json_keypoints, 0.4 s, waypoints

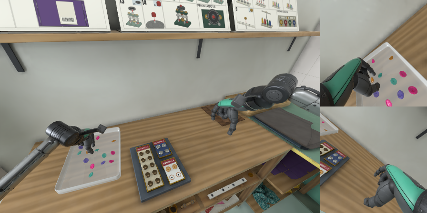R 491 -288 201, 0 -1 -100, 97 26 0, 49, tips 15 3 125, 15 91 125, 6 43 74, -10 40 66, -22 39 60. L 549 250 52, 0 -1 -100, -98 -19 0, 12, tips 15 -27 124, 15 -66 125, 6 -43 74, -10 -40 66, -21 -39 59. Base. Head -6 26. Camera 146 -10 521, 83 -9 -54, -10 -99 1
{"right": {"points": [490.9, -287.3, 320.7, 457.3, -297.2, 200.8, 524.1, -279.0, 200.6], "thumb": [15.3, 2.9, 124.6], "index": [14.9, 90.8, 125.1], "middle": [6.3, 43.4, 73.9], "ring": [-9.8, 40.0, 66.1], "little": [-21.6, 38.7, 59.8]}, "left": {"points": [549.5, 251.0, 171.8, 533.1, 247.3, 51.9, 565.1, 253.4, 51.8], "thumb": [15.1, -27.2, 123.9], "index": [15.4, -66.1, 125.1], "middle": [6.1, -43.3, 74.2], "ring": [-9.9, -40.3, 65.6], "little": [-20.9, -38.9, 59.3]}, "base": [0.0, 0.0, 0.000], "head": [-0.105, 0.455]}

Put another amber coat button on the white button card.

{"right": {"points": [491.0, -287.3, 320.6, 457.2, -297.3, 200.7, 524.3, -279.1, 200.4], "thumb": [15.3, 2.7, 124.6], "index": [14.9, 91.2, 125.0], "middle": [6.3, 43.5, 73.3], "ring": [-9.8, 40.4, 65.5], "little": [-21.2, 39.2, 59.5]}, "left": {"points": [561.9, 284.4, 167.2, 545.8, 280.9, 47.2, 577.3, 288.6, 47.2], "thumb": [15.2, -27.2, 124.0], "index": [15.2, -65.8, 125.0], "middle": [5.7, -43.3, 74.6], "ring": [-10.0, -39.9, 66.1], "little": [-20.5, -39.0, 58.7]}, "base": [0.0, 0.1, 0.000]}
